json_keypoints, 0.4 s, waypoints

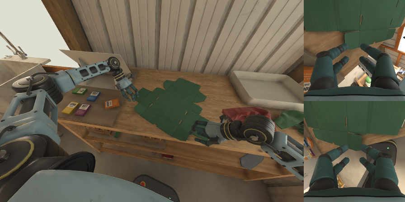R 395 -85 937, 13 53 -84, -20 -81 -55, 25, tips 18 -21 131, 19 21 131, -19 21 131, -19 -21 131. L 489 303 938, -12 -53 -84, -19 -82 54, 26, tips 19 21 131, 19 -21 131, -19 -21 131, -19 21 131. Base. Head 22 48. Camera 127 30 1396, 62 25 -74, 38 -93 0
{"right": {"points": [379.8, -148.2, 1037.9, 400.1, -66.1, 949.8, 390.9, -102.9, 925.1], "thumb": [18.4, -21.0, 131.0], "index": [18.6, 20.5, 131.0], "middle": [-18.6, 21.0, 131.0], "ring": [-18.6, -20.8, 131.0]}, "left": {"points": [504.2, 366.0, 1038.5, 484.8, 283.9, 950.1, 493.8, 321.7, 925.1], "thumb": [18.6, 21.1, 131.3], "index": [18.6, -21.4, 130.9], "middle": [-18.6, -21.4, 130.9], "ring": [-18.6, 20.9, 131.3]}, "base": [0.0, 0.0, 0.000], "head": [0.385, 0.837]}

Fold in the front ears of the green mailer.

{"right": {"points": [380.1, -145.6, 1014.8, 400.4, -63.4, 926.8, 391.1, -100.4, 901.9], "thumb": [18.4, -20.7, 131.2], "index": [18.6, 20.8, 131.1], "middle": [-18.6, 20.8, 131.2], "ring": [-18.6, -20.8, 131.2]}, "left": {"points": [506.5, 368.3, 1016.8, 486.8, 286.2, 928.5, 495.9, 324.0, 903.4], "index": [18.6, -21.5, 130.9], "middle": [-18.6, -21.5, 131.1], "ring": [-18.6, 20.6, 131.4]}, "head": [0.383, 0.837]}
